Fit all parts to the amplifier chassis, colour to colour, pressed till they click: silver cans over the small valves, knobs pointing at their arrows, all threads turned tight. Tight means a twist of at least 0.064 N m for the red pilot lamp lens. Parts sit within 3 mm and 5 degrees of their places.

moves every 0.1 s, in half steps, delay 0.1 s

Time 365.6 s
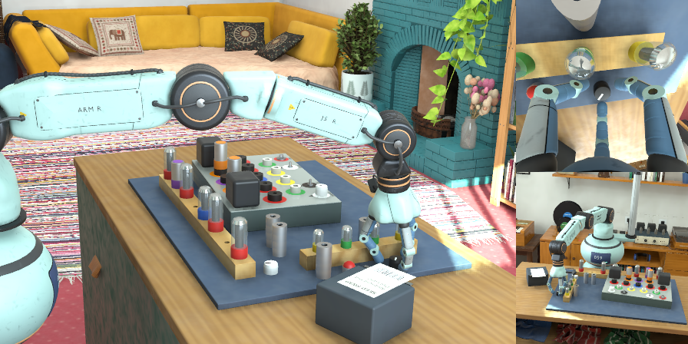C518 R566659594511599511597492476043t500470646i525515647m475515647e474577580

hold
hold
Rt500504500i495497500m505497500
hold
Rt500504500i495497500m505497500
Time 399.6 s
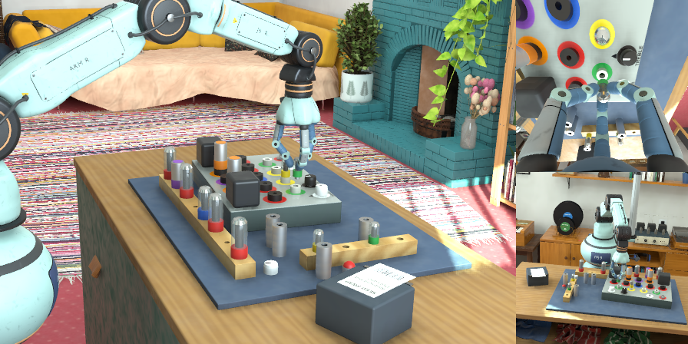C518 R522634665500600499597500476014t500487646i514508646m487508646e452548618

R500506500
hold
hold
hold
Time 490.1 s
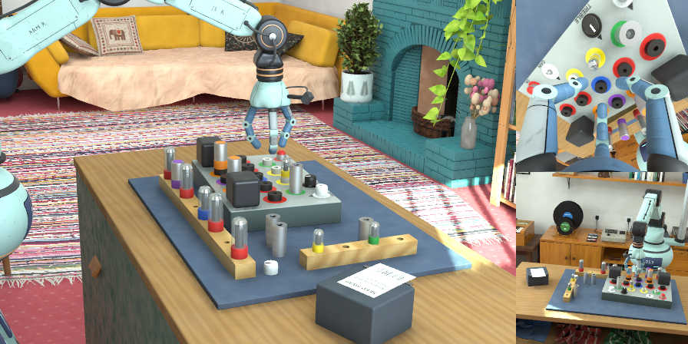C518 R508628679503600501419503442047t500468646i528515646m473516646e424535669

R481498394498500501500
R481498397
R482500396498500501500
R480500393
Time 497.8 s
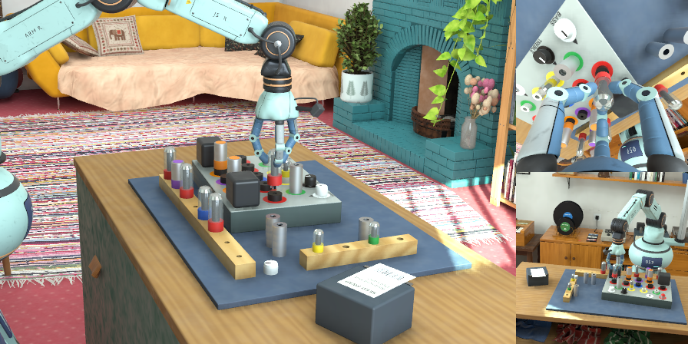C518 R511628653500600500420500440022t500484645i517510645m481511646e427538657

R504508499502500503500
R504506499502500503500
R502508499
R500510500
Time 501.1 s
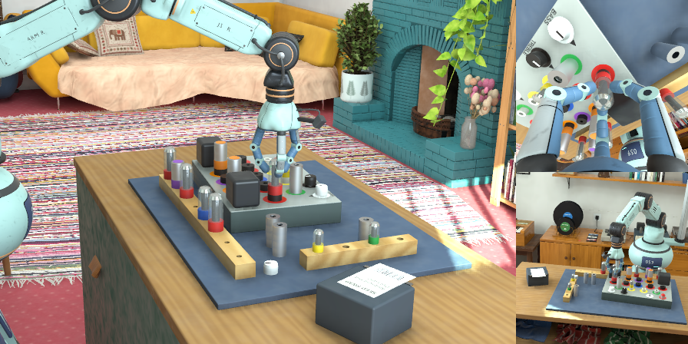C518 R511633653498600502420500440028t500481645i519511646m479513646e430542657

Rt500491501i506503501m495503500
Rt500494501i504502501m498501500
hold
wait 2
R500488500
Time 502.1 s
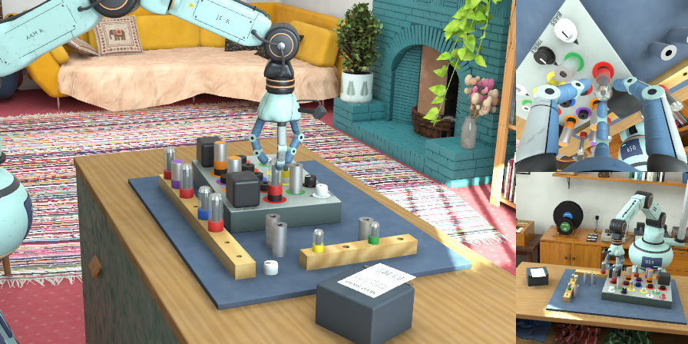C518 R511627653498600502420500440040t500472646i524514646m475515646e428540657

R495494434498494501500
R494514415500476500500
R493524408499450498500
R494528415498434497500
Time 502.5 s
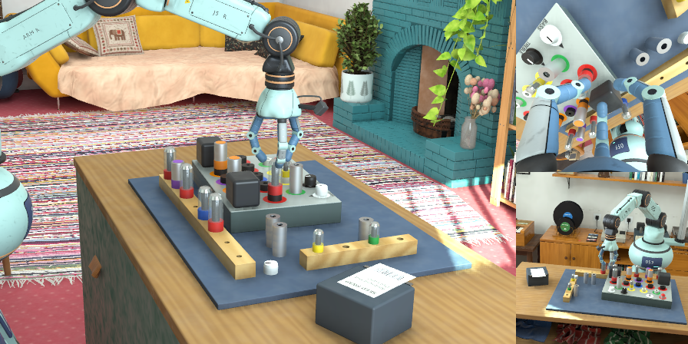C518 R510624643498600501423499437040t500472646i524514646m475515646e428540651

R494530422496428495500
R494528425496428495500
R494528425496428495500
R495530424498424494500
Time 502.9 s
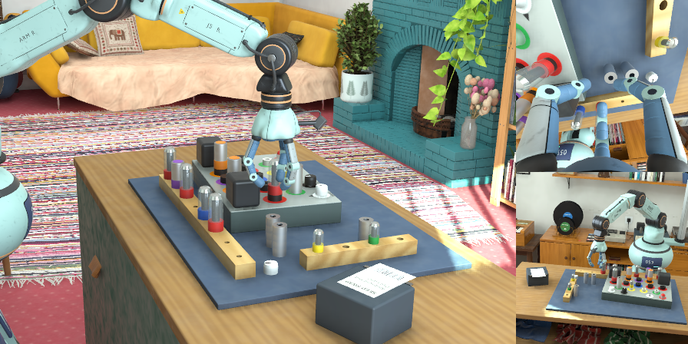C518 R509631622501600500468500405040t500472646i524514646m475515646e427541643

R495530424501424494500
R494532425501426494500
R495532426501426494500
R495536426502428496500
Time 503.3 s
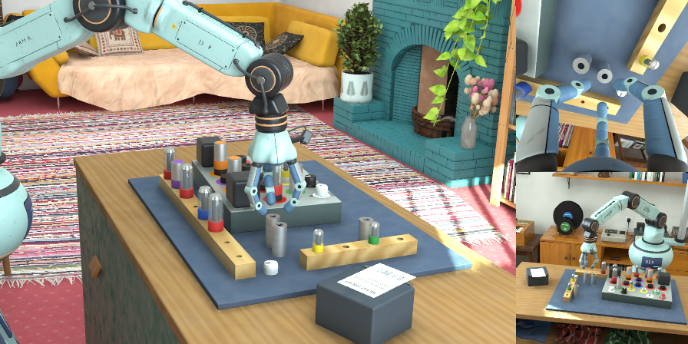C518 R508638605506600502525500403040t500472646i524514646m475515646e427546633

R495542424502430496500
R496544438502444496500
R498540457500466497500
R499528478500486500500
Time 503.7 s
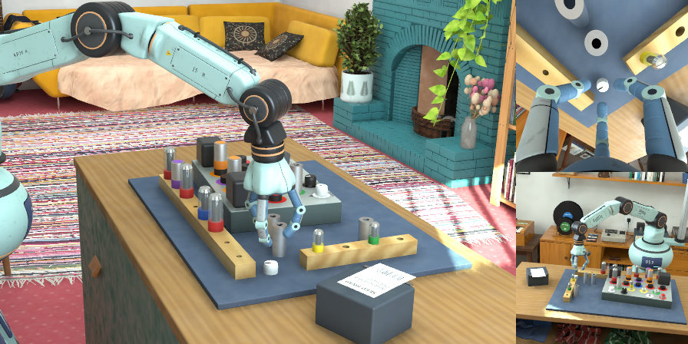C518 R507647590507600507568501427040t500472646i524514646m475515646e428557623

R500518493500496500500
R500512497
hold
hold
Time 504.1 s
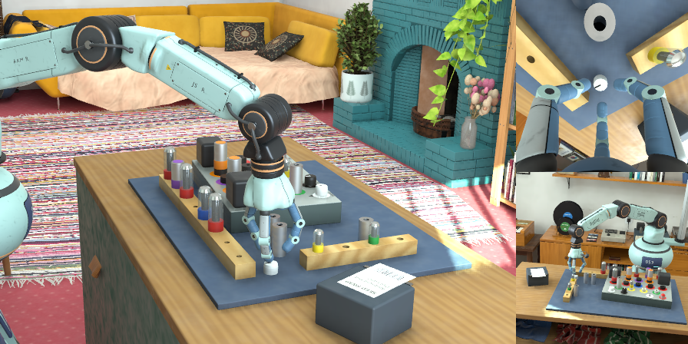C518 R507651587507599508573500431040t500472646i524514646m475515646e429561621

hold
hold
hold
R497508502
R495514504
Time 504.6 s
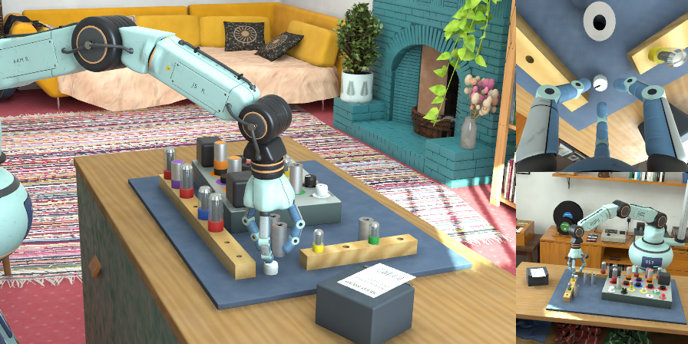C518 R507651587507599507572500431040t500472646i524514646m475515646e429561621

R500520503
R501524502
R500522500
R500518500
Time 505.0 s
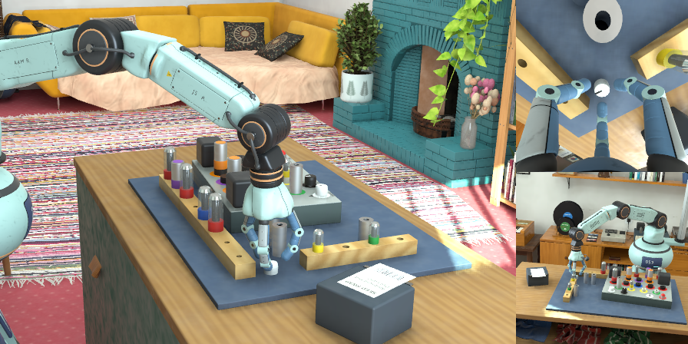C518 R506656587507599507572500431040t500472646i524514646m475515646e429563621

R500514500
R500508500
R500504500
hold
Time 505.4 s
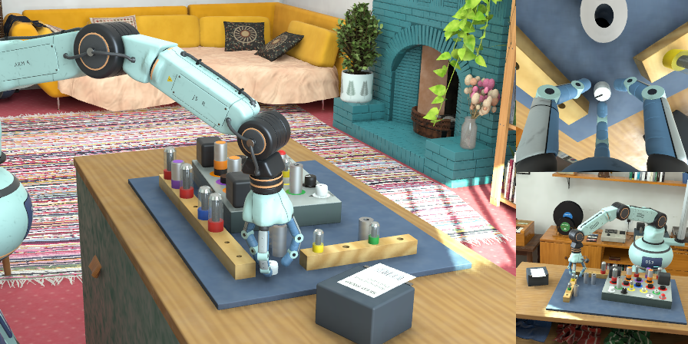C518 R506659587507599508572500431040t500472646i524514646m475515646e430564620

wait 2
Rt500504500i497498500m503498500
hold
Rt500504500i496498500
Rt500504500i496498500m503498500
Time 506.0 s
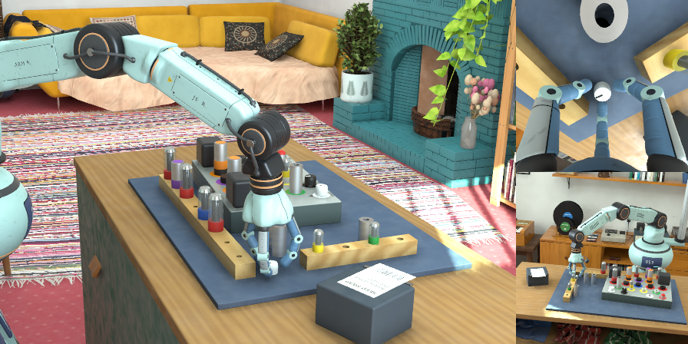C518 R506659587507599507572500431035t500475646i522513646m477514646e430564620

Rt500504500i496498500
Rt500504500i496498500m503498500
Rt500504500i496497500m503498500
Rt500504500i496497500m503498500
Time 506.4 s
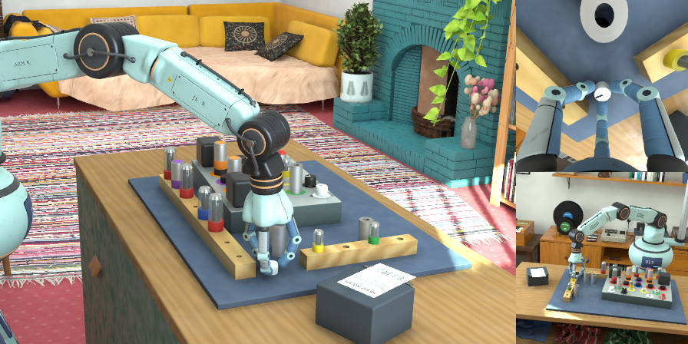C518 R506659587507599507572500431027t500480646i518511646m480512646e430564620

Rt500499500i501500500m503498500
Rt500503498i496497497m504498498
Rt500508497i490494495m509495496
Rt500508497
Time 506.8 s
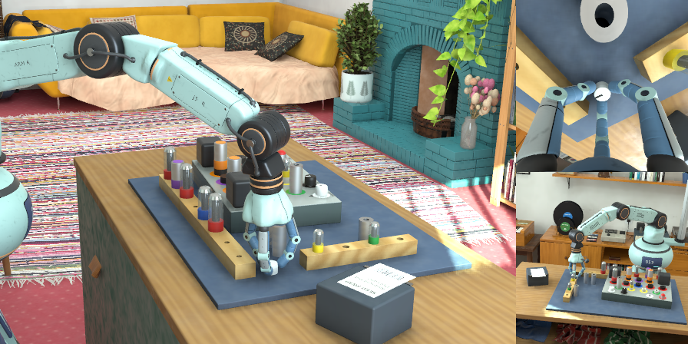C518 R506659587507599507572500431023t500481646i516509646m482511646e430564620

R500488500
R500468500
R500442500
R497418500500498500500
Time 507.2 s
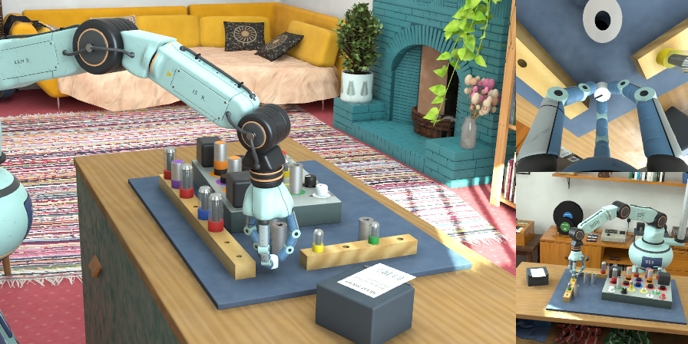C518 R506654587507599507572500431022t500482646i516509646m482510646e429562621

R497402502
R499398506
R501404522500498500500
R506414548
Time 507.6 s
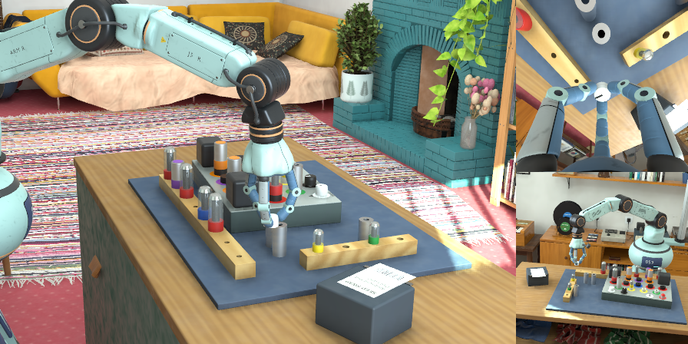C518 R506632588507599507573500432022t500482646i516509646m482510646e426552622

R508434574
R510456590500498500500
R511474599
R512486603
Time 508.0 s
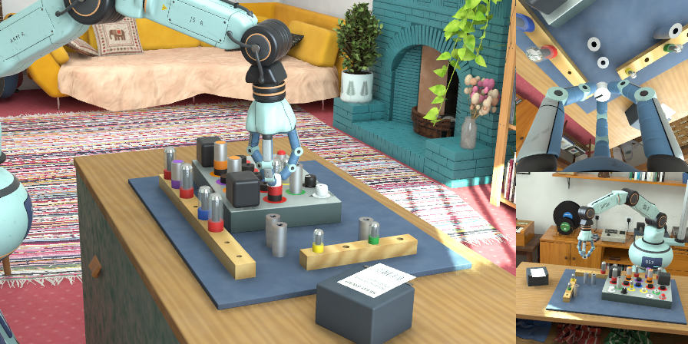C518 R508620605507599507574499433022t500482646i516509646m482510646e424541631

R512492603501498502500
R512496603
R512498603500498500500
R512498603
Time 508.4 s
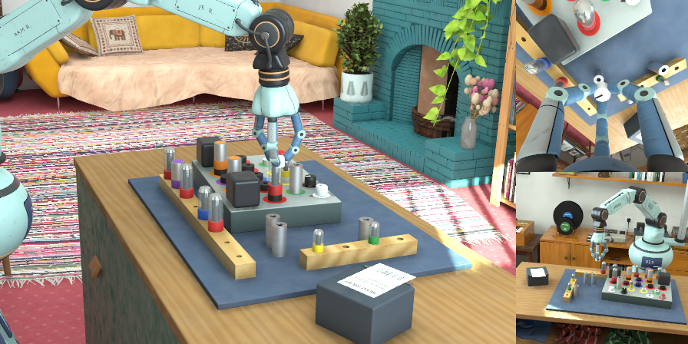C518 R510618625507600507575500434022t500482646i516509646m482510646e424536642

R512498603500498500500
R512498603
R512498603502498499500
R512498603
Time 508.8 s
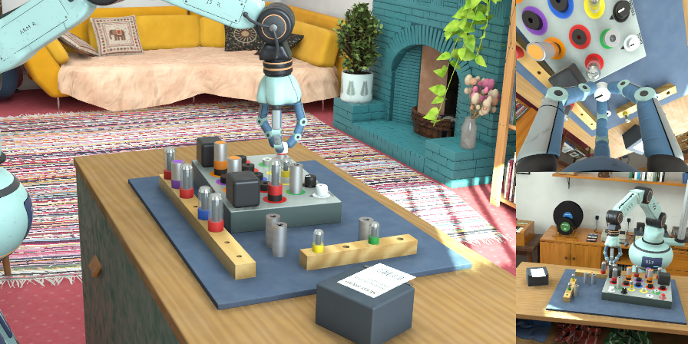C518 R513618648507600507576499435022t500482646i516509646m482510646e424534653

R511498602500498500500
R513498605
R514498602502498499500
R512500603
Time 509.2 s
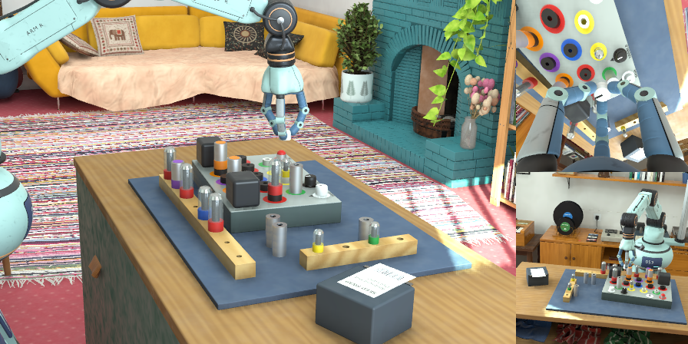C518 R516617674507600507577499436022t500482646i516509646m482510646e426537664

R512502603500498500500
R514508602
R513522598502498499500i491496496m508494496
R512540593
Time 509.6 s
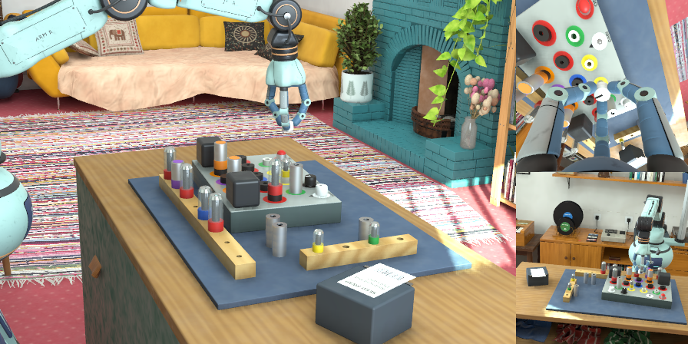C518 R519618697507600506577499437022t500482646i516509646m482510646e429544675

R511558574500498500500t500508496i490495495m509494495
R507578550t500507497i492496496m508495496
R505576524
R502560509i492495496
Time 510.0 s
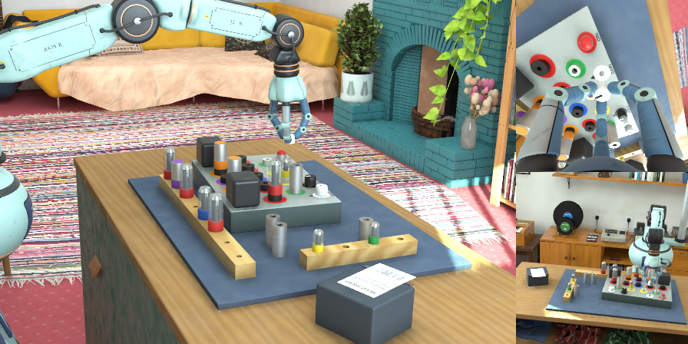C518 R520630710506600506578499438022t500483646i515510646m482510646e433557683

R500536500
R500522500
R500512500
R502504499502500499500
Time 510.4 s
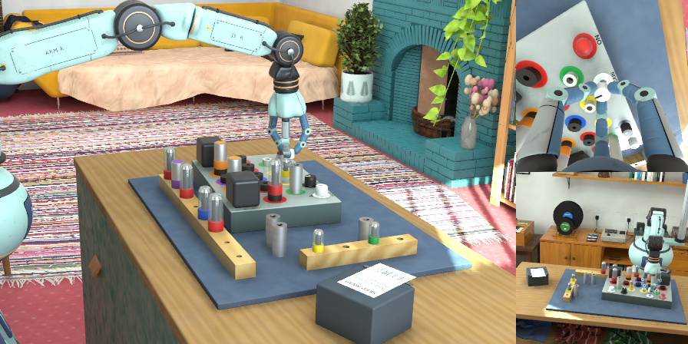C518 R520640711506600507578499438022t500482646i515509646m482510646e434561684

hold
hold
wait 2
Rm509496496
hold
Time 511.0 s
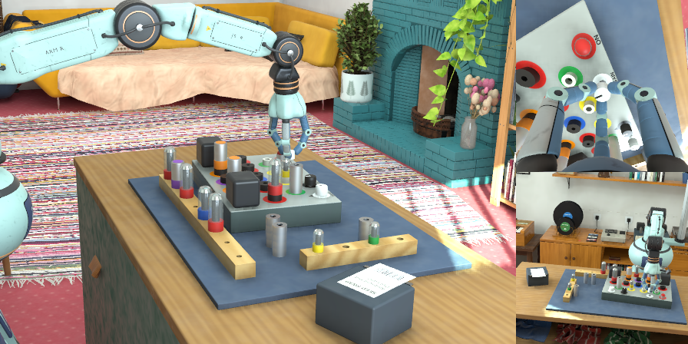C518 R521640711507599507578499438022t500482646i515509646m482510646e434561684

hold
R500500500501500502500
R503502500502500503500
R504506499504500505500
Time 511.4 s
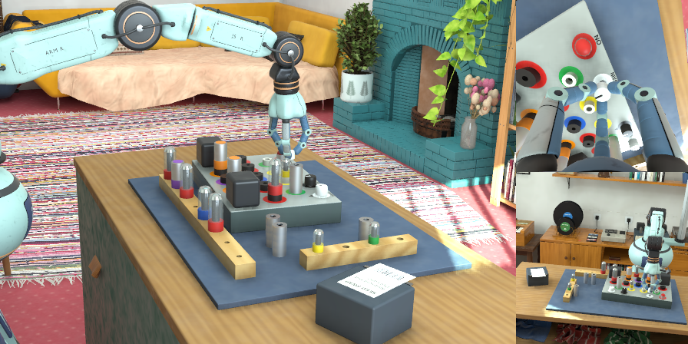C518 R520641711506600508578500438022t500482646i515509646m482510646e434561684

R504506499506500505500
R503508500
R502508499
R502510499
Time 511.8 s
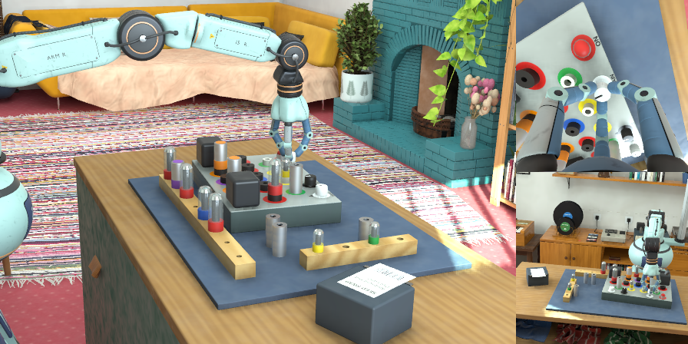C518 R521642711503599511578504438022t500482646i515509646m482510646e436566683

R500512500
R500510500
R500510500
R500510500
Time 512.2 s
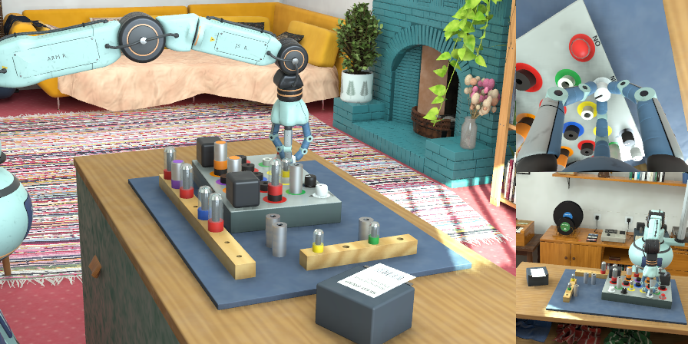C518 R521644711503599511578504438022t500482646i515509646m482510646e436567683

R500510500
R500508500
Rt500508497i491495496m510495496
R500500500t500509496i489493495m512493495
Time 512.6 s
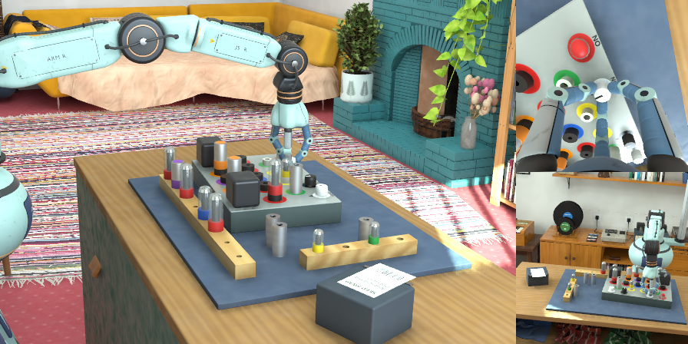C518 R521646711504599511578504438021t500483646i516509646m482510646e436568683

hold
hold
Rm511493494
hold
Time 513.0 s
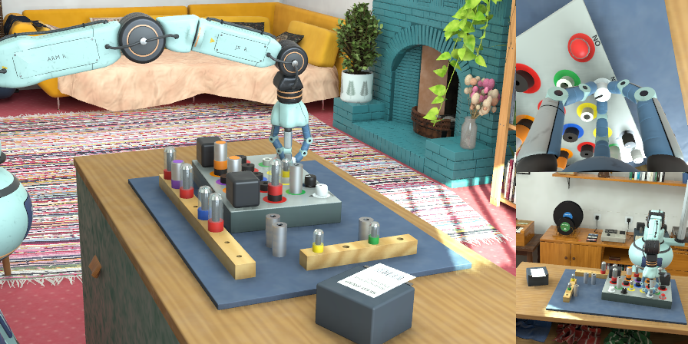C518 R521645711503599511578504438021t500483646i516509646m482510646e436568683

hold
Rt500506498i493496497m507496497
Rt500501500i499499500m501499500
Rt500498500i501501500m498501500
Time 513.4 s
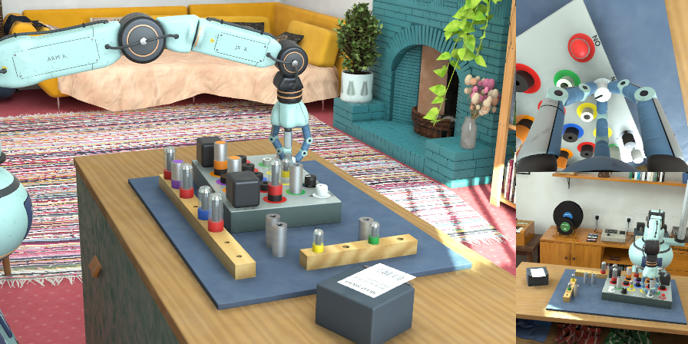C518 R521645711503599511578504438022t500482646i516509646m482510646e436568683

Rt500496500i503502500m497502500
Rt500493500i506503500m495503500
Rt500493500i506504500m495503500
Rt500496500i504502500m498501501
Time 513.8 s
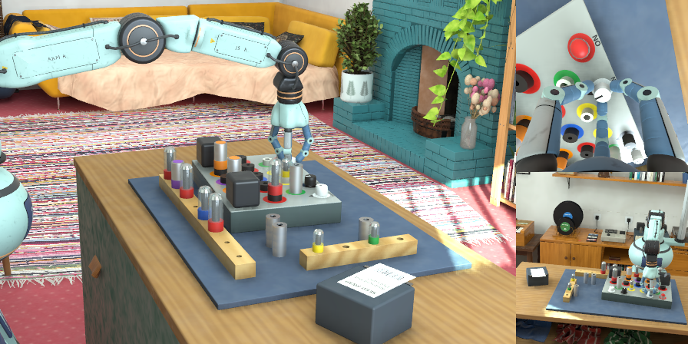C518 R521646711503599511578504438032t500476647i520511646m478513646e436568683

hold
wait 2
R500498500
R502494499
R502488499
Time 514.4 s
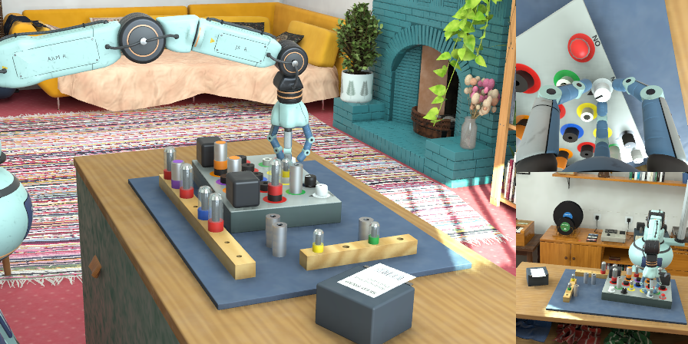C518 R521645711503599511578504438037t500474646i523513646m477513647e436568683

R502484499
R499482498
R499484498
R500486500
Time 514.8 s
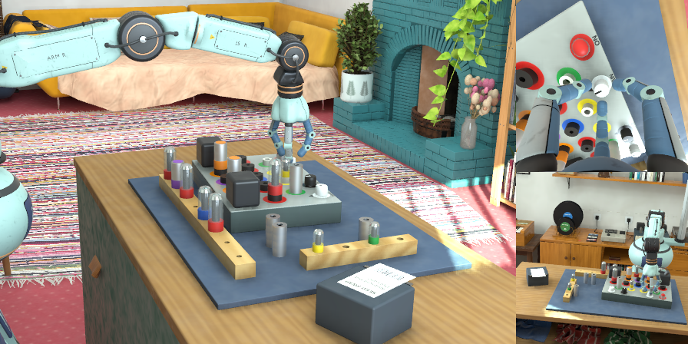C518 R521642711504599511578504438037t500474646i523513646m477513647e436567682

R502494499
R500498500
R500500500
R500498500
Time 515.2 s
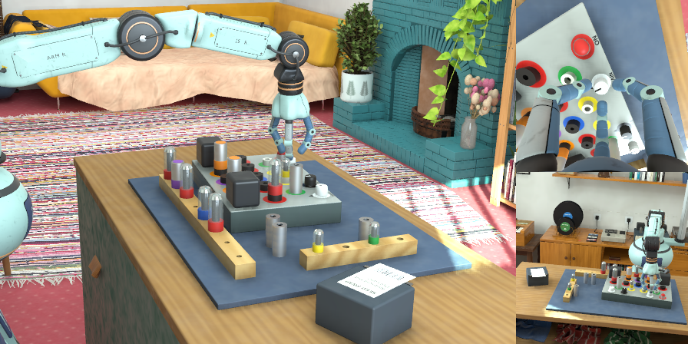C518 R522640711503599511578504438037t500474646i523513646m477513647e436566682

hold
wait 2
R500506500
R500514500
R500520500
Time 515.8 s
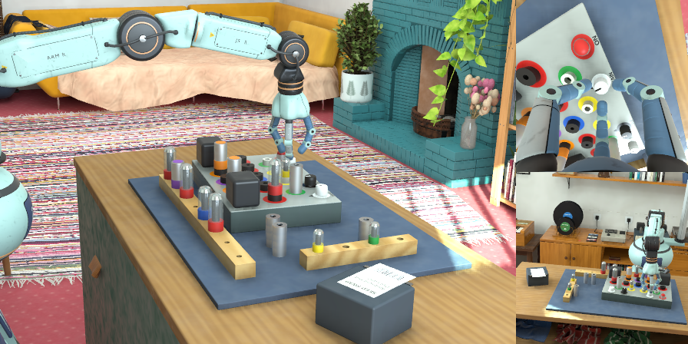C518 R522640711503599511578504438037t500474646i523513646m477513647e436566682

R500520500
R500516500
R499512498
hold
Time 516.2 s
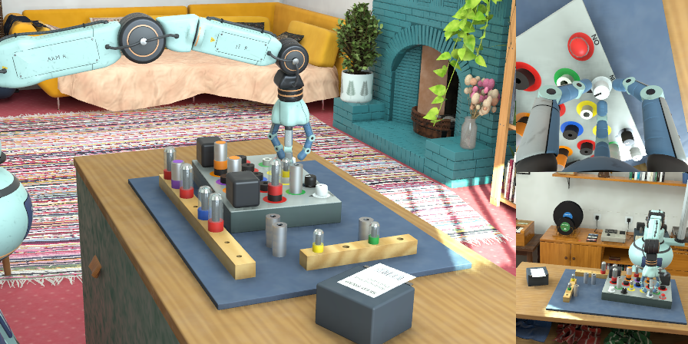C518 R522644711503599511578504438037t500474646i523513646m477513647e436568682

hold
hold
hold
Rt500505500i496498500m505497500
hold
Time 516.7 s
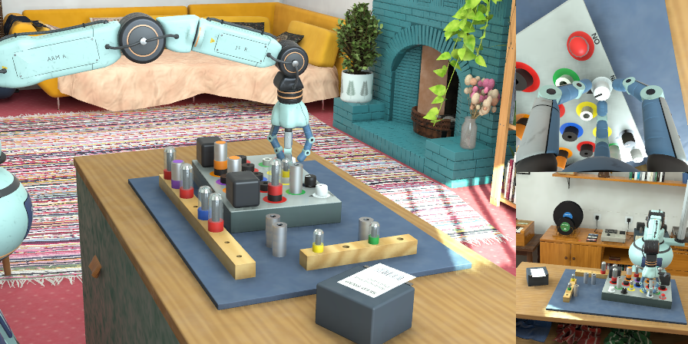C518 R521645711503599511578504438036t500474646i523513646m477513647e436568682

Rt500505500i496498500m505497500
Rt500505500i496498500m505497500
Rt500505500i496498500m505497500
Rt500499500i496498500m503498500
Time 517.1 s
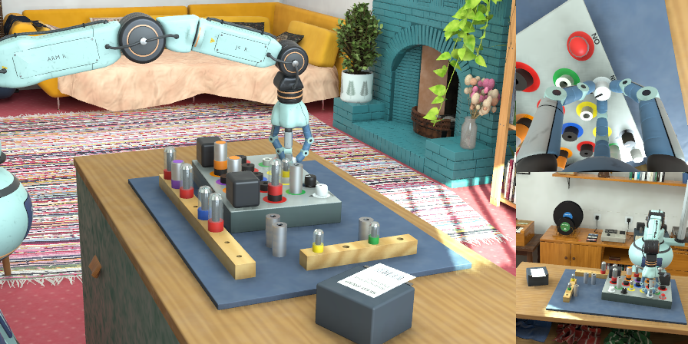C518 R521645711503599511578504438024t500480647i518510647m483510647e436568682

Rt500503499i497498499m504497498
Rt500506497i493496496m508495495
Rt500510495i490494494m512493493
Ri489494494
